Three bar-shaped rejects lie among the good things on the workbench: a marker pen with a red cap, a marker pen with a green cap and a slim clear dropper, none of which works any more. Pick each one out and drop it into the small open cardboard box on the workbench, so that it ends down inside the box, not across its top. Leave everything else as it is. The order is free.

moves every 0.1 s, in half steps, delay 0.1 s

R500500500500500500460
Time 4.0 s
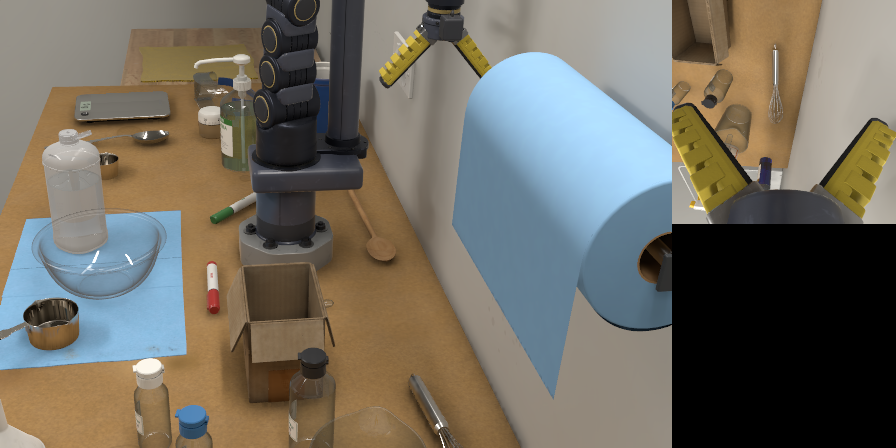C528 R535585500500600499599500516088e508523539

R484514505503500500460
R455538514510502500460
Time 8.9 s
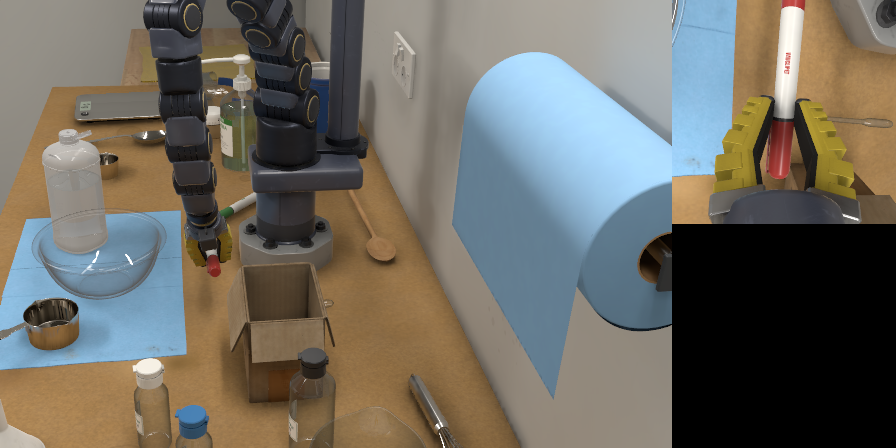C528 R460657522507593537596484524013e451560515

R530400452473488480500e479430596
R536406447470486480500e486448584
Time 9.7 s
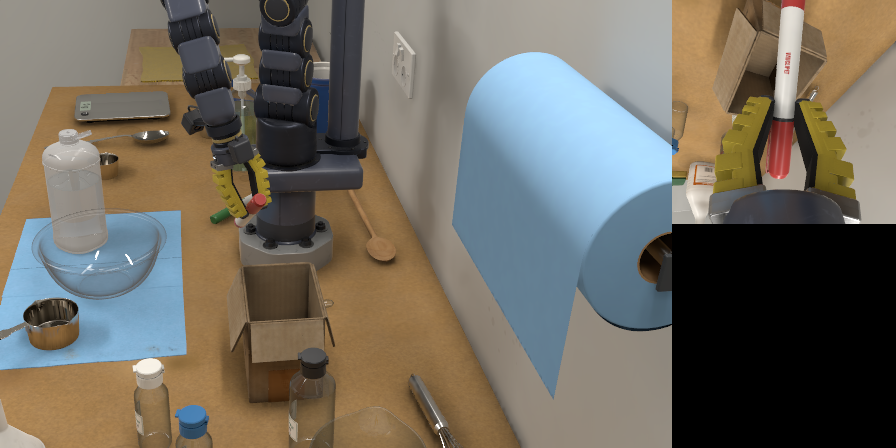C528 R477627497529595494581478554013e448548535

R548526444471486489500
R528518468483492493500
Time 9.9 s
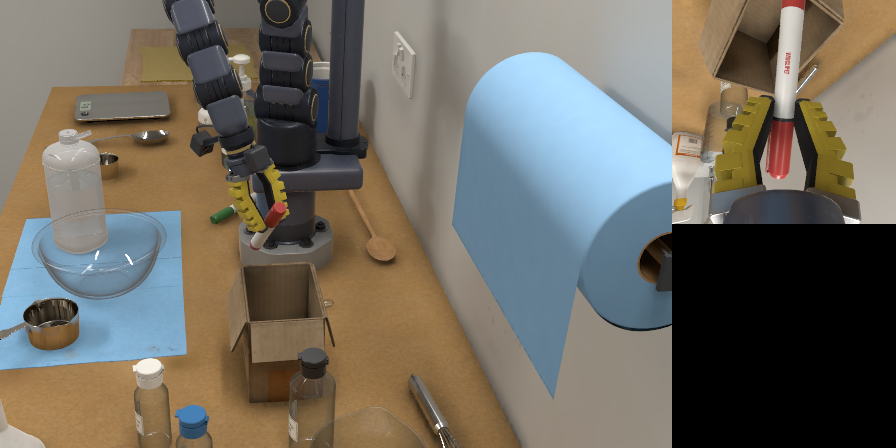C528 R484630488536592482575483564013e449553529

R510508490
hold
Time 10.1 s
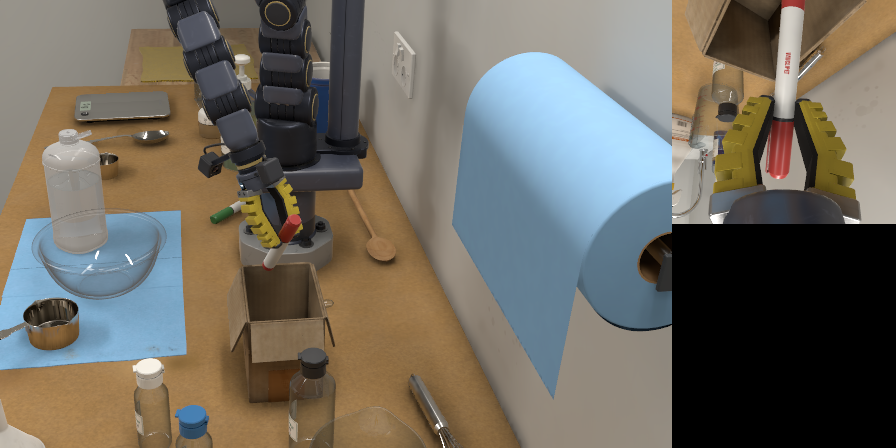C528 R487631485539590479573484566013e449554528

hold
R502530501
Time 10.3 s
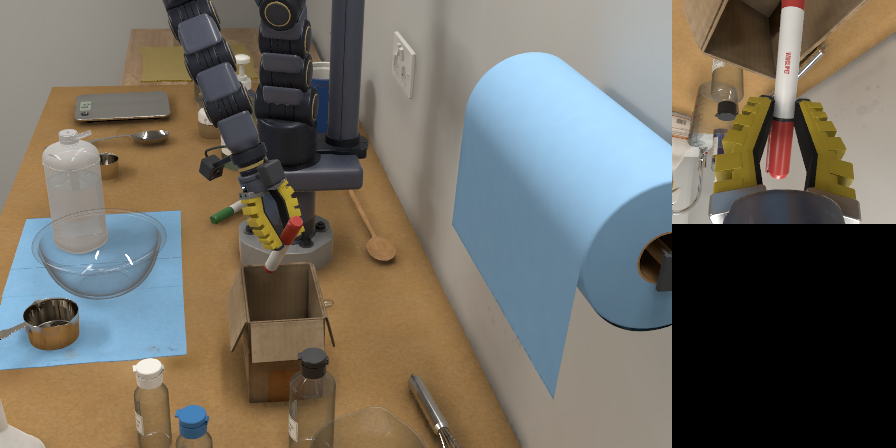C528 R487631485539590478573485566013e449554528

R503558500
R501568498
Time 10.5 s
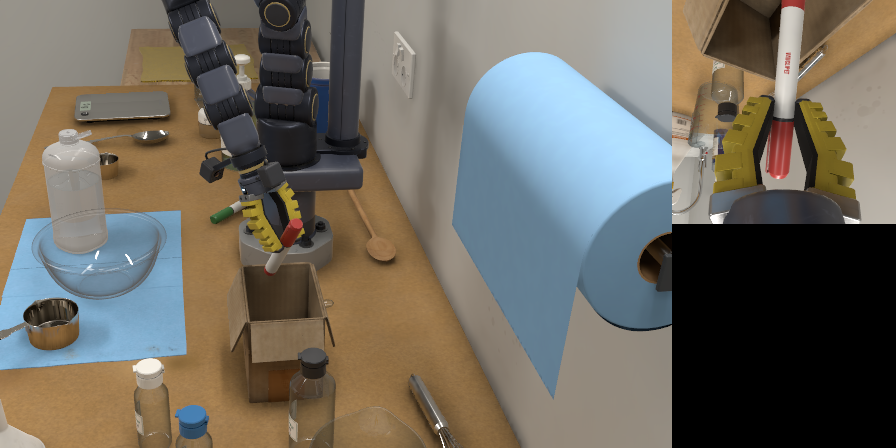C528 R487634485539590478573485566013e449555526

R500566500
R502556501
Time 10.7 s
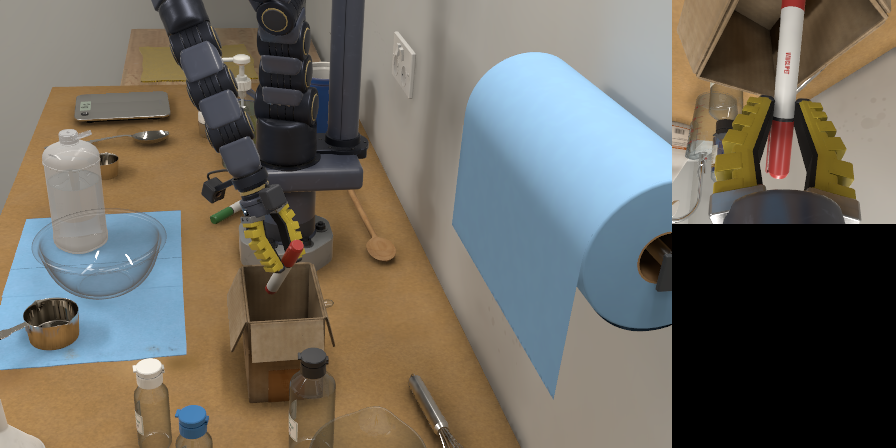C528 R487643485539590479573484566013e449562519

R500540503500500500524
R499522502
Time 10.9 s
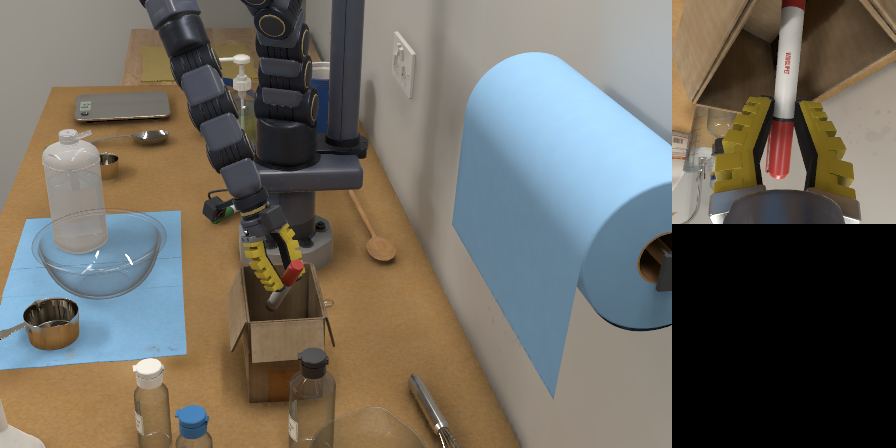C528 R487649485539590478573484566013e449565516

hold
hold
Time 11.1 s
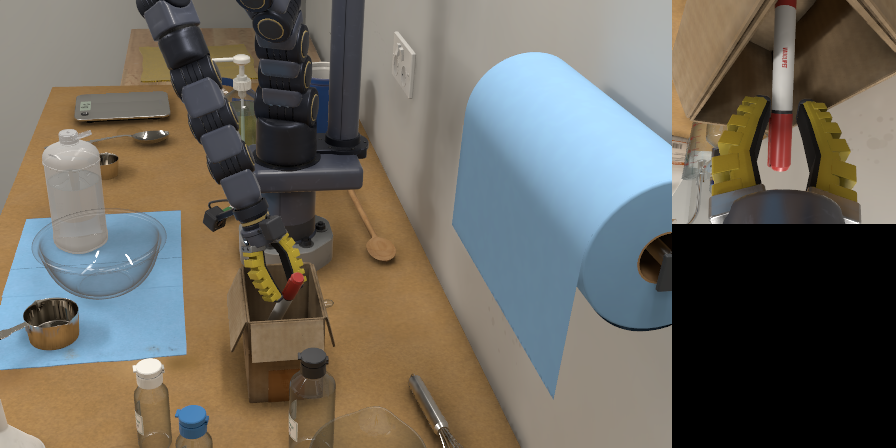C528 R487651485539590479573484567031e449566516

hold
hold
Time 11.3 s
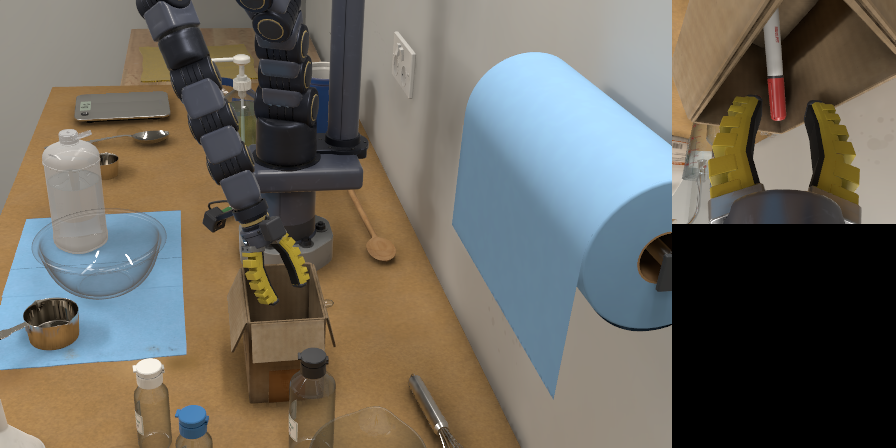C528 R487651485539590478573485567034e449565516

R500482503515516493500
R499464509531534485493
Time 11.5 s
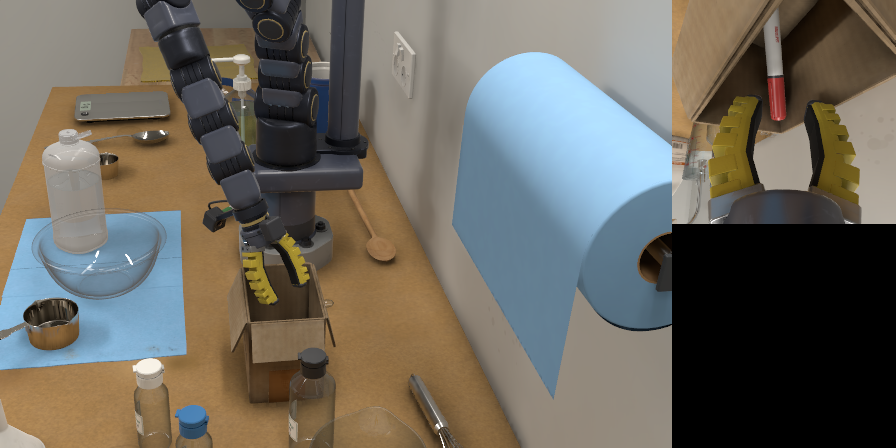C528 R487651485539590478573485566034e449565516

R494458518539544481500
R491458526544548480500
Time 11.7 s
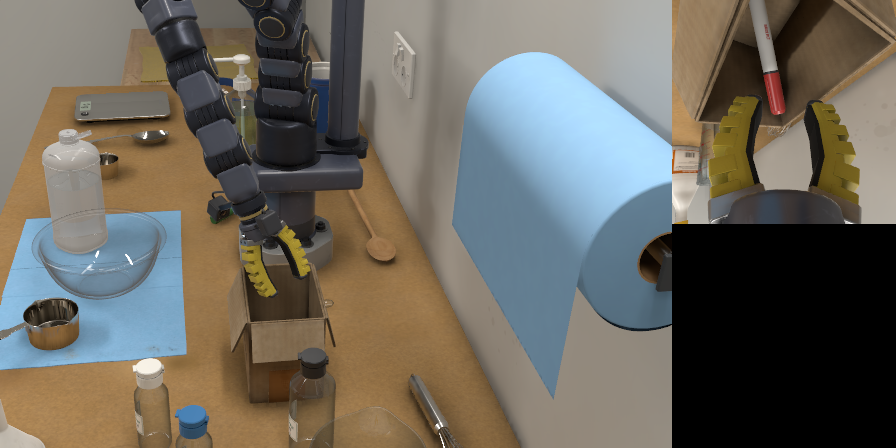C528 R487646487542589485581470550029e446563520

R489466539547548483500
R487476552549548484500
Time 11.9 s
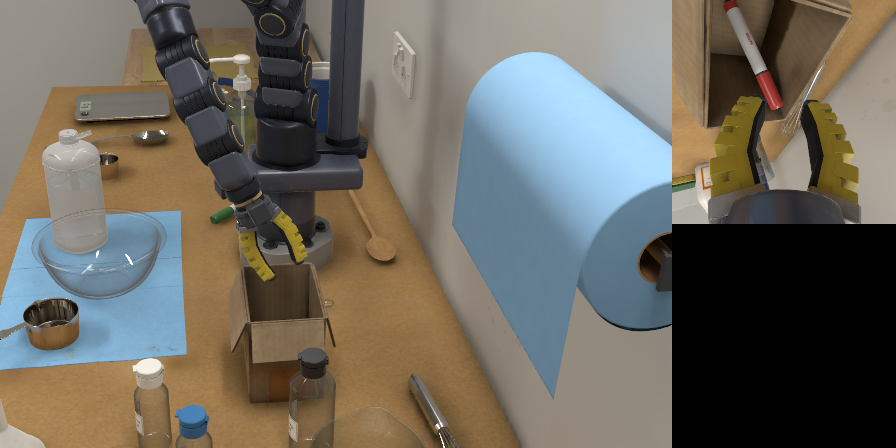C528 R486642489545589490585460533029e445561521

R488488561549546484500
R488502563549544484500
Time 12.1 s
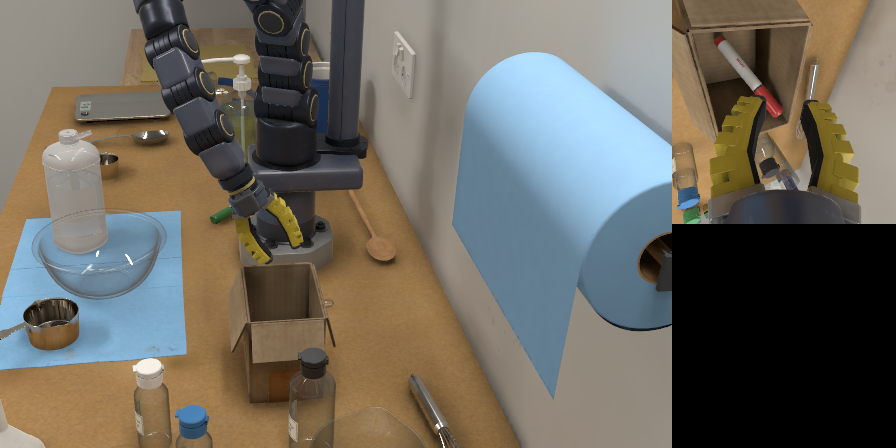C528 R484639495550587497586451509029e443560525

R492518566551544485500
R495528561549544487500
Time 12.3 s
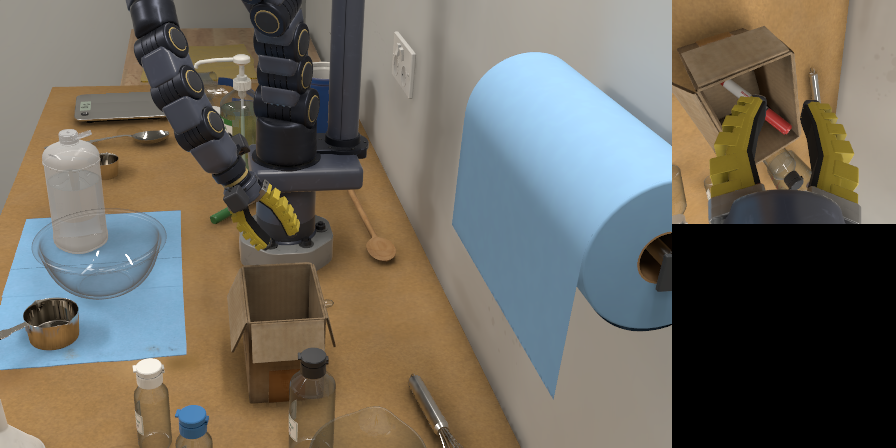C528 R483639502556583504582446484029e440560527

R499538556551544488500
R504548552553544489500
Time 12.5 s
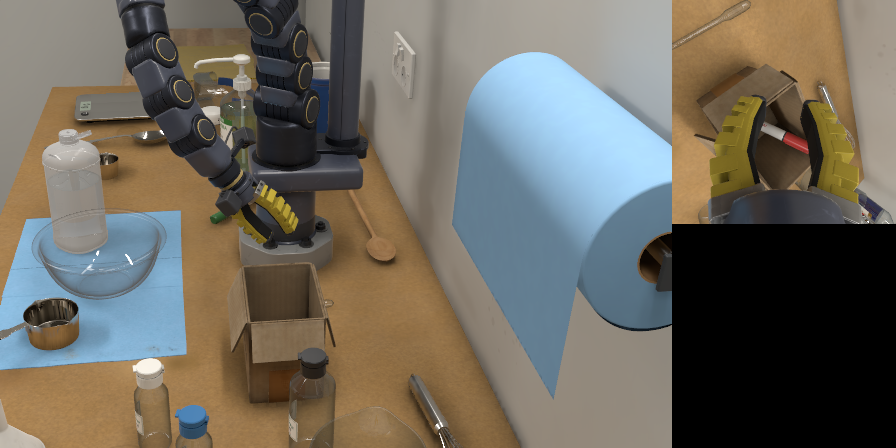C528 R483644510563577510572448454029e435566528

R511554545551544491500
R518560540553546492500
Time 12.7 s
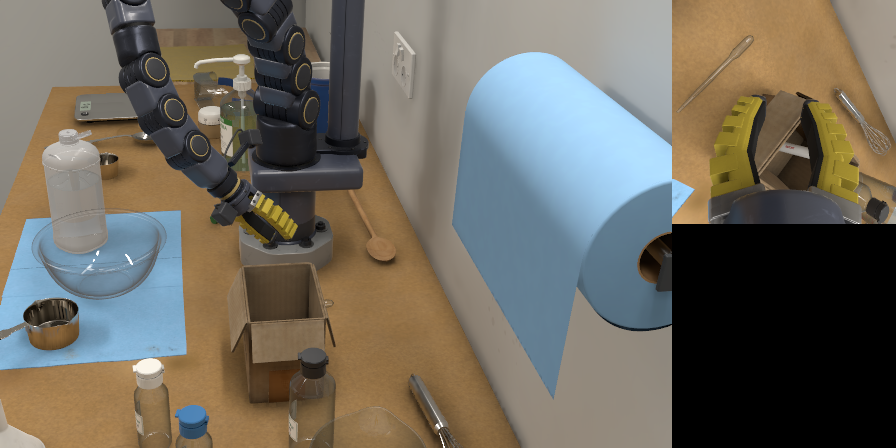C528 R484650516568572514560456433029e431573526

R522568534554550495500
R527572524551550498500
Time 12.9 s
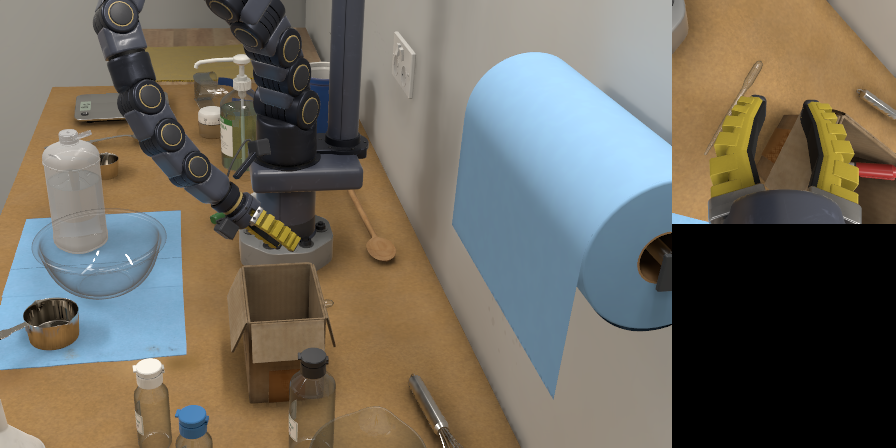C528 R485655519572568516549466420029e430578525

R527568517546544499500
R525556510537536500500
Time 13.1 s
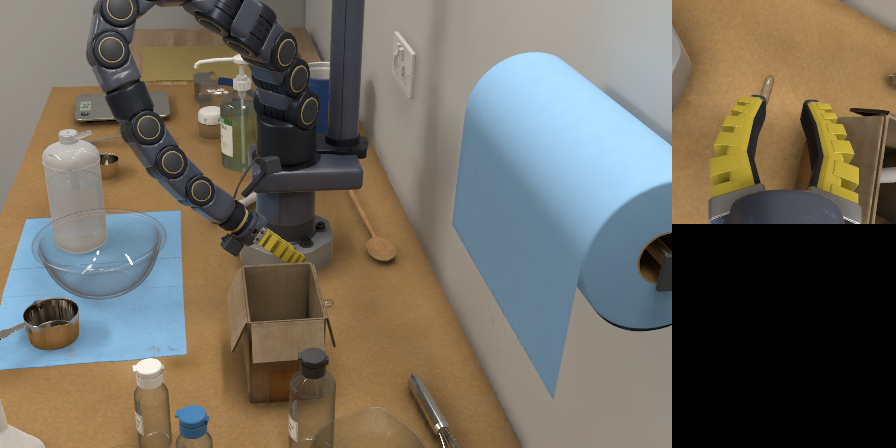C528 R489665523577563514528487405029e426594522

R515534503520522503500
hold
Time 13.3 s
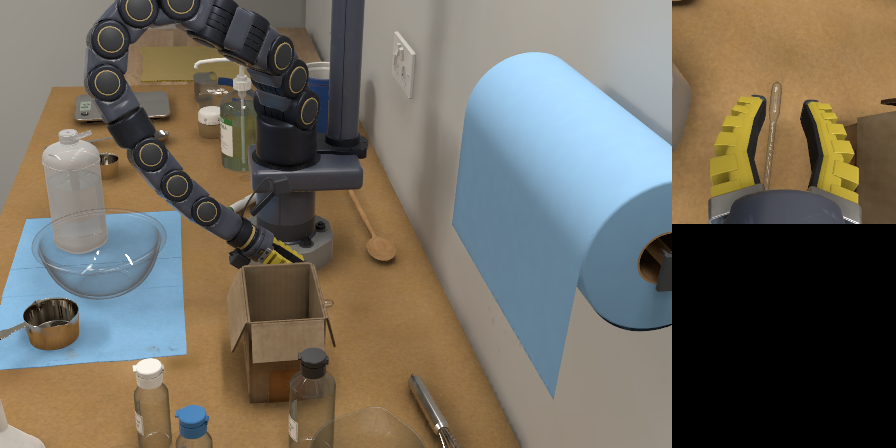C528 R492670524578561512516499401029e426599521

hold
hold
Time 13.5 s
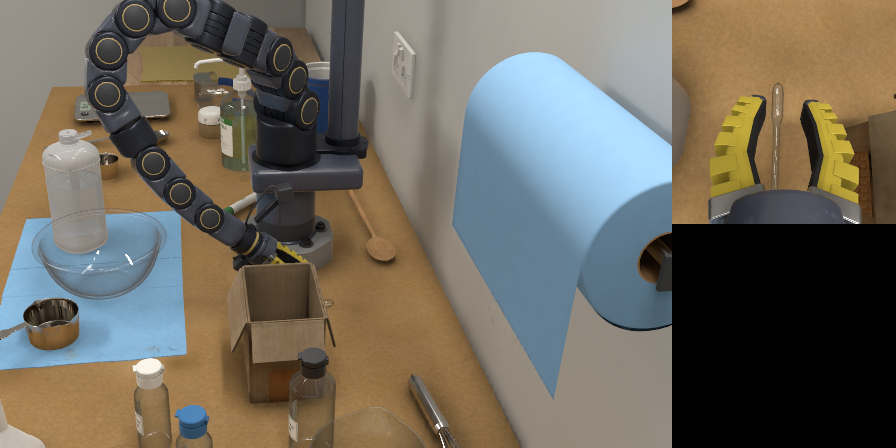C528 R492671524578561512514500401029e426599521

R515526506
R532550514500500500500
